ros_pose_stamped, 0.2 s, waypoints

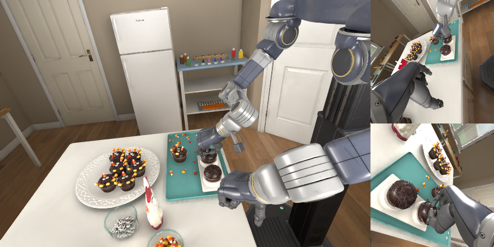R 427 45 62, -2 -33 -94, 100 -7 1, 0, tips 17 34 107, 19 55 108, 7 43 68, -10 41 61, -21 40 55. L 388 349 148, -1 -1 -100, -58 82 0, 53, tips 15 -1 125, 15 -94 126, 6 -43 74, -10 -40 67, -21 -39 60. Base. Camera 495 651 575, 1 -86 -52, -99 5 -10
right_pose: {position: {x: 0.4271, y: 0.0449, z: 0.0625}, orientation: {x: 0.721, y: 0.673, z: -0.119, w: 0.117}}
right_gripper: {position: 0.0004}
right_thumb: {thumb_x: 0.0175, thumb_y: 0.0338, thumb_z: 0.1068}
right_index: {index_x: 0.0187, index_y: 0.0551, index_z: 0.1077}
right_middle: {middle_x: 0.0066, middle_y: 0.0433, middle_z: 0.0685}
right_ring: {ring_x: -0.0098, ring_y: 0.0410, ring_z: 0.0611}
right_little: {little_x: -0.0210, little_y: 0.0402, little_z: 0.0553}
left_pose: {position: {x: 0.3879, y: 0.3494, z: 0.1479}, orientation: {x: 0.302, y: -0.953, z: 0.002, w: 0.004}}
left_gripper: {position: 0.0527}
left_thumb: {thumb_x: 0.0151, thumb_y: -0.0009, thumb_z: 0.1249}
left_index: {index_x: 0.0153, index_y: -0.0938, index_z: 0.1258}
left_middle: {middle_x: 0.0064, middle_y: -0.0433, middle_z: 0.0741}
left_ring: {ring_x: -0.0100, ring_y: -0.0405, ring_z: 0.0667}
left_little: {little_x: -0.0215, little_y: -0.0391, little_z: 0.0595}
base: {forward: 0.0000, left: 0.0000, turn_left: 0.000}

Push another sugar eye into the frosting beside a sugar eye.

right_pose: {position: {x: 0.4271, y: 0.0448, z: 0.0624}, orientation: {x: 0.722, y: 0.672, z: -0.119, w: 0.116}}
right_gripper: {position: 0.0051}
right_thumb: {thumb_x: 0.0175, thumb_y: 0.0298, thumb_z: 0.1078}
right_index: {index_x: 0.0177, index_y: 0.0591, index_z: 0.1077}
right_middle: {middle_x: 0.0065, middle_y: 0.0433, middle_z: 0.0684}
right_ring: {ring_x: -0.0099, ring_y: 0.0412, ring_z: 0.0608}
right_little: {little_x: -0.0206, little_y: 0.0401, little_z: 0.0552}
left_pose: {position: {x: 0.3880, y: 0.3494, z: 0.1479}, orientation: {x: 0.302, y: -0.953, z: 0.002, w: 0.004}}
left_gripper: {position: 0.0432}
left_thumb: {thumb_x: 0.0151, thumb_y: -0.0079, thumb_z: 0.1189}
left_index: {index_x: 0.0153, index_y: -0.0838, index_z: 0.1158}
left_middle: {middle_x: 0.0062, middle_y: -0.0431, middle_z: 0.0740}
left_ring: {ring_x: -0.0100, ring_y: -0.0406, ring_z: 0.0664}
left_little: {little_x: -0.0213, little_y: -0.0391, little_z: 0.0594}
base: {forward: 0.0001, left: -0.0001, turn_left: 0.000}
